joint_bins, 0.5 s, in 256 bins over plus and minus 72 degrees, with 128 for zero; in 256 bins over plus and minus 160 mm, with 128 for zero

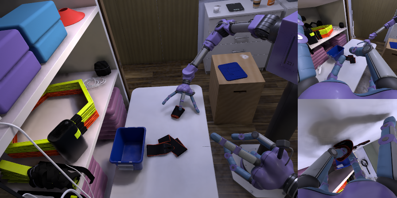R joints -37 67 92 159 -29 -112, 477 -501 44, 69 45 -56, 31 52 79, 5, tips 0 -12 181, 132 0 169, 1 12 181, -127 0 171. L joints 57 10 65 133 -124 113, 717 98 535, 0 -98 -19, -79 -12 60, 24, tips 0 22 179, 146 0 157, 0 -22 179, -146 0 157. Camera 1078 303 1140, -30 -66 -69, -83 54 -15

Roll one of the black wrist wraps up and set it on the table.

144 120 113 112 94 174 0 128 129 127 128 128 128 128 127 127 128 128 128 128 128 128 128 128 128 31 128 128 128 128 128 128 128 128 128 128 128 128
